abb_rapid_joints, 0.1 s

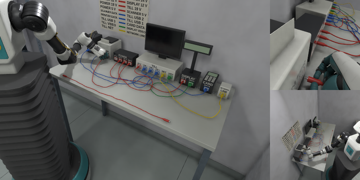R joints 28 10 59 -36 -93 135, 492 -458 20, 32 -30 -90, -66 -75 1, 1, tips 18 35 106, 19 56 108, 7 45 63, -10 43 56, -22 42 51. Torso joints 433. Base. Camera -871 -497 695, 80 -12 -59, -13 -99 3
MoveAbsJ [27.9,9.6,59.1,-35.8,-92.8,135.5], vmax, fine, tool0;
g_MoveTo 0.9;
Set_thumb [18.0,34.7,105.7];
Set_index [18.5,56.2,107.8];
Set_middle [6.8,45.0,62.9];
Set_ring [-10.1,43.5,55.9];
Set_little [-21.8,41.7,50.8];
Set_torso [432.6];
Set_base [0.0,0.0,0.0];

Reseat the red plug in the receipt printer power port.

MoveAbsJ [27.9,9.6,59.2,-35.8,-92.9,135.5], vmax, fine, tool0;
g_MoveTo 0.0;
Set_thumb [18.0,40.7,103.7];
Set_index [19.5,49.1,104.7];
Set_middle [6.8,44.2,63.5];
Set_ring [-10.2,43.6,55.6];
Set_little [-22.1,41.6,51.3];
